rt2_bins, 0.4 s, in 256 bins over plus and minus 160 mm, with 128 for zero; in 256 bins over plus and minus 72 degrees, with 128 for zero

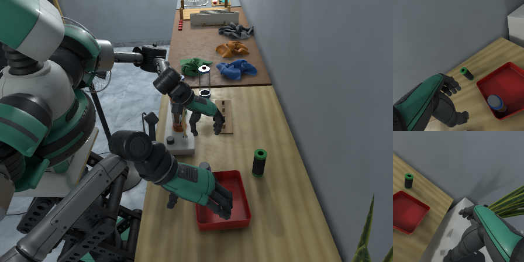R 421 -251 304, 0 0 -100, 100 0 0, 96, tips 15 -12 123, 21 106 124, 4 106 125, -13 107 122, -28 104 102. L 446 73 221, -1 1 -100, -99 -13 1, 53, tips 15 -13 124, 21 -81 125, 4 -81 126, -12 -81 122, -28 -83 109. Base. Camera 440 -583 806, -3 75 -66, 100 0 -4

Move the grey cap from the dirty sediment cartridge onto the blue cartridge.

0 128 128 128 128 128 128 0 128 128 128 128 128 128 128 128 128 128 128 128 128 128 128 122 82 92 128 128 128 115 128 128 128 128 128 128 128 128 128 128 128 128 128 128 128 128 128 128
